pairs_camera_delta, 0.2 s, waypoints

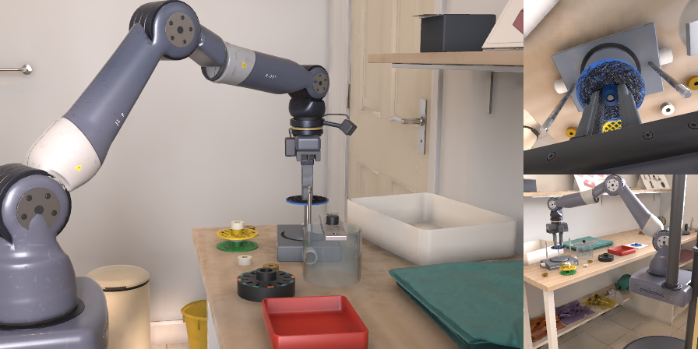R 93 38 1428, 1 99 16, -1 17 -99, 21. Camera 391, 0 -99 -16

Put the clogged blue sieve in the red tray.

position x=-1 y=-52 z=-13 rotation rx=-0.2 ry=+0.5 rz=+0.3 grip=-10
